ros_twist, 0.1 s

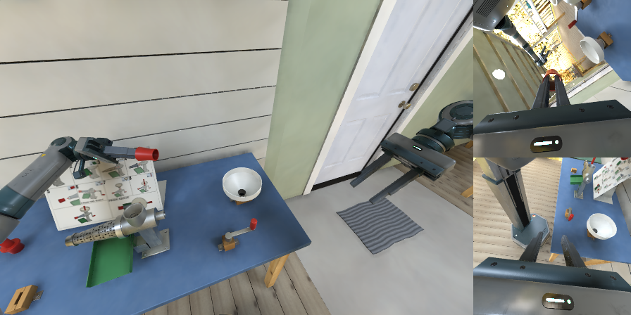R 459 -319 324, -30 64 -70, 91 42 0, 50. L 544 365 340, 1 -100 -2, 51 2 -86, 14. Base. Camera 139 8 689, 76 7 -64, 9 -100 0

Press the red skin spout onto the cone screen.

right_twist: {linear: {x: 0.000, y: 0.000, z: 0.000}, angular: {x: 0.00, y: 0.00, z: 0.00}}
right_gripper: {position: 0.050}
left_twist: {linear: {x: 0.000, y: 0.000, z: 0.000}, angular: {x: 0.00, y: 0.00, z: 0.00}}
left_gripper: {position: 0.019}
cmd_vel: {linear: {x: 0.000, y: 0.000}, angular: {z: 0.00}}
